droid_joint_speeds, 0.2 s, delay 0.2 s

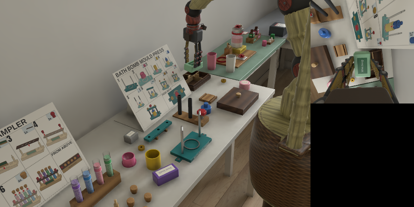R joints 12 26 26 75 1 49 -103, 691 -132 179, 5 0 -100, 100 1 5, 57. Torso joints 244. Base. Camera -325 990 820, 66 -55 -51, -67 -74 -8

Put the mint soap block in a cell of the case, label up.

[0.04, 0.30, -0.02, -0.22, -0.02, -0.01, -0.29, 0.65, 0.000, 0.000, 0.000, 0.00]
